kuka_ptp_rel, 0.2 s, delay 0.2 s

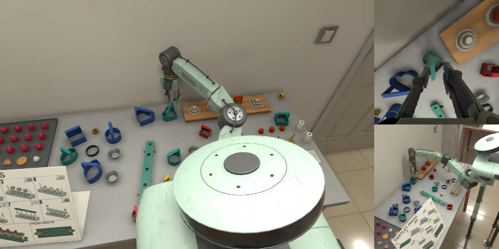R joints 32 103 -78 69 98 -105 -105, 830 33 117, 0 -1 -100, -59 -81 0, 30. Torso joints 618. Base. Camera -55 132 969, 64 -13 -76, -18 -98 1

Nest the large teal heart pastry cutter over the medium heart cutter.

PTP_REL {A1 0.01, A2 -0.11, A3 -0.02, A4 0.20, A5 -0.06, A6 0.08, A7 0.16}
